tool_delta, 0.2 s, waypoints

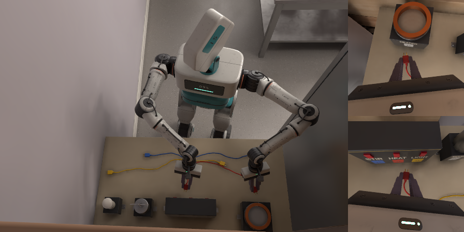R -24 1524 274, -10 91 -41, -97 0 23, 21. L 328 1524 259, 11 91 -41, -97 0 -26, 21. Base. Camera 1594, -5 91 40, 100 6 0

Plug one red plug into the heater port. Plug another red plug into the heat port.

R498489502503500494479 L501499506495500510479 B500500500
